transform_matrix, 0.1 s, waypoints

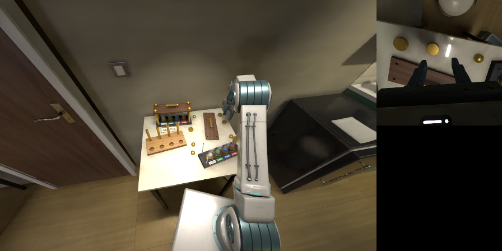R 679 40 89, -1 0 -100, -78 -63 1, 48. Base. Head 13 48. Camera 1 167 693, 65 15 -74, 22 -98 0
matrix: 0.629 -0.777 -0.012 0.679 -0.777 -0.629 -0.003 0.040 -0.005 0.011 -1.000 0.089; gripper: 0.048
base: 0.000 0.000 0.000
head: 0.219 0.836

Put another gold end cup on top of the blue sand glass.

matrix: 0.629 -0.777 -0.002 0.695 -0.777 -0.629 -0.001 0.044 -0.001 0.002 -1.000 0.054
base: 0.000 0.000 0.001
head: 0.215 0.837
